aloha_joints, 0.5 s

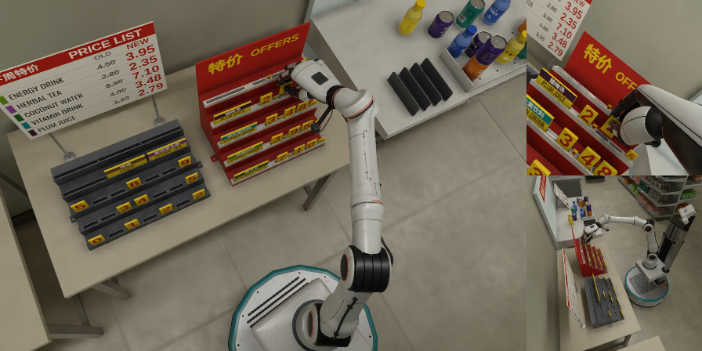R joints 38 12 82 36 54 -77, 693 -297 231, 38 1 -92, 92 3 38, 0, tips 25 76 170, 31 98 182, 3 91 183, -13 47 95, -28 47 89. Torso joints 262. Base. Camera 223 278 1353, 24 -28 -93, -58 -81 9
[0.667, 0.212, 1.423, 0.622, 0.941, -1.337, 0.00, 0.025, 0.076, 0.170, 0.031, 0.098, 0.182, 0.003, 0.091, 0.183, -0.013, 0.047, 0.095, -0.028, 0.047, 0.089, 0.262, 0.000, 0.000, 0.000]

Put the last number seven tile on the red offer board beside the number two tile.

[0.667, 0.228, 1.398, 0.597, 0.977, -1.335, 0.00, 0.023, 0.081, 0.168, 0.031, 0.091, 0.180, 0.004, 0.084, 0.180, -0.013, 0.046, 0.095, -0.027, 0.048, 0.089, 0.262, 0.000, 0.000, 0.000]
